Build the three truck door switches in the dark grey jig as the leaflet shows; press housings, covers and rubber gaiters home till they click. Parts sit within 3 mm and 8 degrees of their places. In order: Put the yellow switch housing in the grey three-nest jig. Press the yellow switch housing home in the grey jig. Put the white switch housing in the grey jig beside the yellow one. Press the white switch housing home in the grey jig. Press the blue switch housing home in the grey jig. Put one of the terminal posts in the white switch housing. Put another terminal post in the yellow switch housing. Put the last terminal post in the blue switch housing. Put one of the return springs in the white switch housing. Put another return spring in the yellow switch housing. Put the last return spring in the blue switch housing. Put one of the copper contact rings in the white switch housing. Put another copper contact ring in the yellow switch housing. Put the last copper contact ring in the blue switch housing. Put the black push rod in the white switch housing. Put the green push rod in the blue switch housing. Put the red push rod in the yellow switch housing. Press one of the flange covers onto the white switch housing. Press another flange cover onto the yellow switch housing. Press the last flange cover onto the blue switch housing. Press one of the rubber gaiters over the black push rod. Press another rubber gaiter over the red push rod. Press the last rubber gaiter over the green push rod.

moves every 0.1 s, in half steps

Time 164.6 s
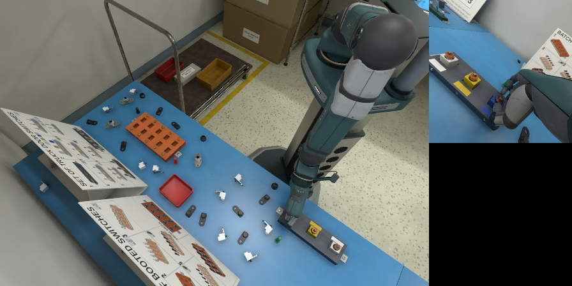C558 R570710309511599488448495415014t517527606i517567607m506544573e579572349

R500476500m500500501
R498470501
R498470501m500500501
R500482500
hold
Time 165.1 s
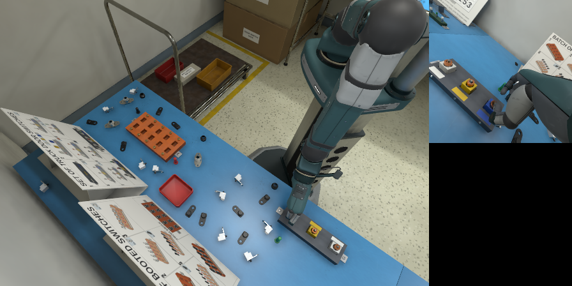C558 R570703309511599487448495415014t517527606i517567607m506544574e580566352

hold
R500500500
hold
Rt501497504i500504506m500500504
Rt501487514i500515515m499502520
Rt502475518i503528517m499523542
Rt498469512i505530509m500555544
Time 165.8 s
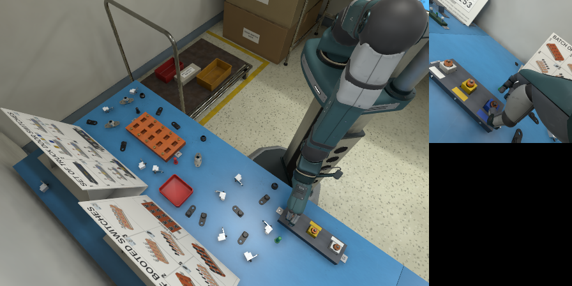C558 R570703309511599488448495415037t518514620i517585623m505547597e580566352

Rt499474503i503520501m501553528
Rt497485499i504508499m501539508
Ri503504499m501518500
hold
hold
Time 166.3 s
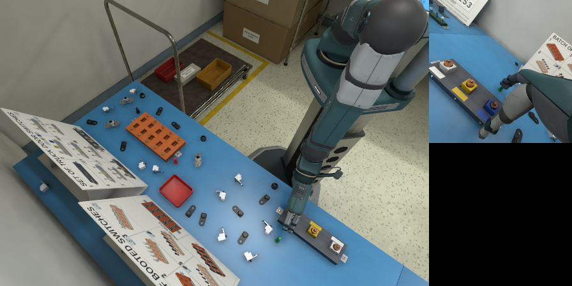C558 R570703309511599488448495415096t515488623i523605624m506606625e580566352

hold
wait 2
R488486511500504500500t500513501i500487501m500491500
R472472523500508500500t500516501i500483501m500487500
R443472547501516502500t500514501i500486501m500487501
R417480566501522502500t500512500i500487500m500488500
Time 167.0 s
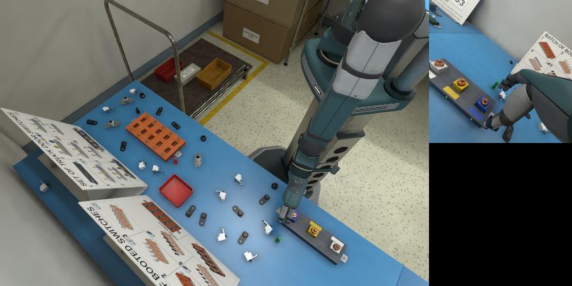C558 R564699314510599487443495418075t515503624i523590625m506595625e576562356

R402488576502526503500t500513500i500487500m500488500
R397496583502528503500t500513500i500488500m500488500
R395498584502530503500t500511500i500488500m500488500
R394498585502530503500t500509500i500488500m500488500
R392498583502530503500t500509500i500495500m500488500
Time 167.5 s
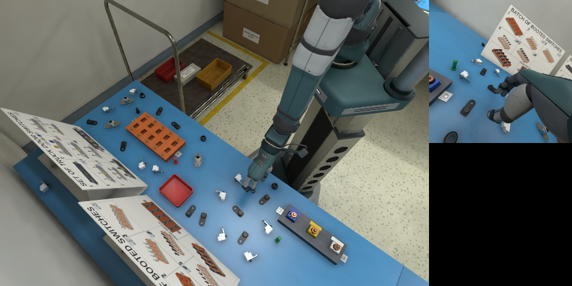C558 R538697335504599487423495436039t515520625i523571625m506576625e560560369

R391500584502530503500t500508500i500495500m500495500
R392500586502530503500t500503500m500495500
R390500587502528503500i500499500m500499500
R390500587504528502500t500507498i500496499m500494499
R392498586504526502500t500501500i500499500m500499500
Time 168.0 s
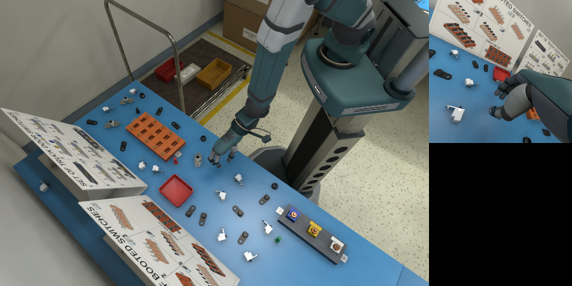C558 R510697356499599488409495459025t515527624i523566625m506567625e546560385

R392498586504524502500t500507499i500496500m500497499
R393500588502524503500t500498500i500502500m500501500
R393500588502522503500t500498500
R395500587504520502500i500502500
R393498588504518502500
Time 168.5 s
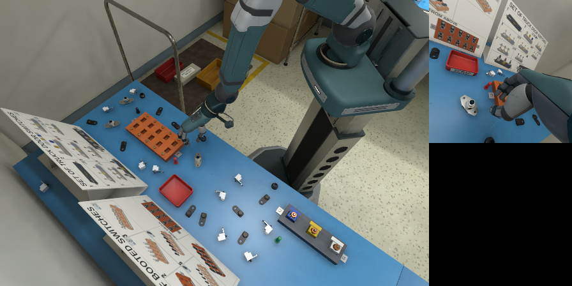C558 R482697378496600492402494479023t515528624i524566625m506567625e537563400

R395498587504518502500
R395498587504516502500
R395498584504516502500
R395500584504514502500
R398500584504512502500
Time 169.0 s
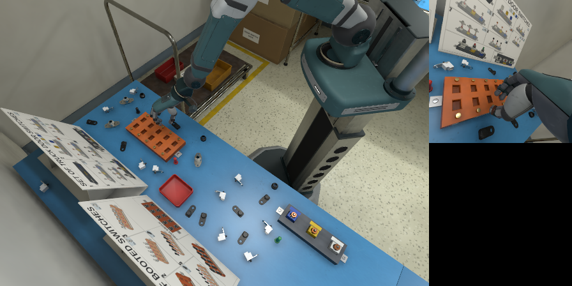C558 R454697400494600496400494493024t515527624i524566625m506567625e530571413

R396500585504512502500
R397500583504512502500
R398506581504510502500
R408514574504508502500
R434524555501506502500
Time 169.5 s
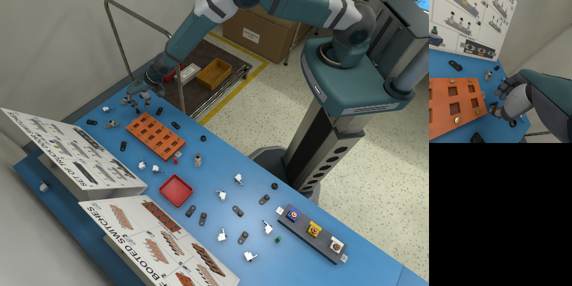C558 R427698421494600500400494503024t515527624i524566625m506567625e523587423

R460528534501504502500
R482518516
hold
hold
hold
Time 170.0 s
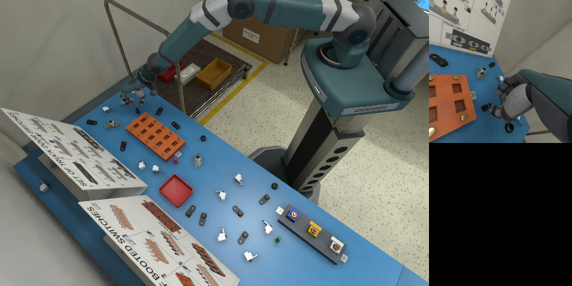C558 R421702425493600500400493505024t515527624i524566625m506567625e521595425

R499520498
R497538500
R497548500
R498540501
R500524500
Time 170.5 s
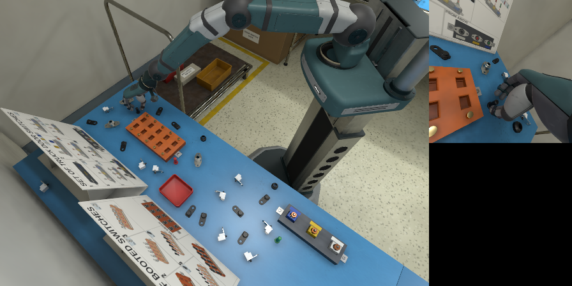C558 R421711425493600500400493504024t515527624i524566625m506567625e520603425

hold
hold
hold
Rt500504500i500496500m500496500
hold
Rt500504500i500496500m500496500
